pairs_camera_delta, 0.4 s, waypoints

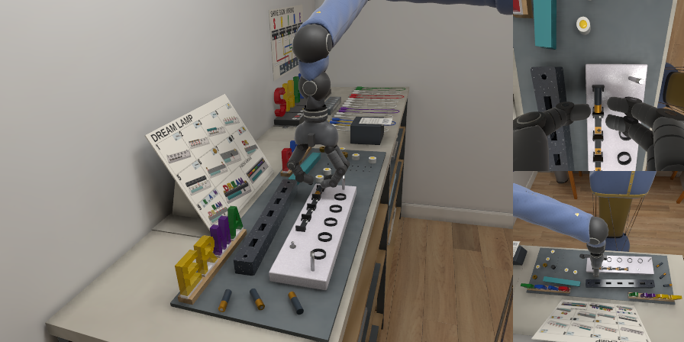R 164 34 1074, 9 92 39, 91 8 -40, 23, tips 0 -23 159, 15 22 160, -15 22 160. Base. Camera 1392, -9 -92 -39

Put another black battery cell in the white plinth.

position x=-23 y=-24 z=-89 rotation rx=+2.0 ry=+24.9 rz=+9.6 grip=+1 thumb thumb_x=+0 thumb_y=+0 thumb_z=+0 index index_x=+0 index_y=+0 index_z=+0 middle middle_x=+0 middle_y=+0 middle_z=+0 | base forward=+0 left=+0 turn_left=+0.0
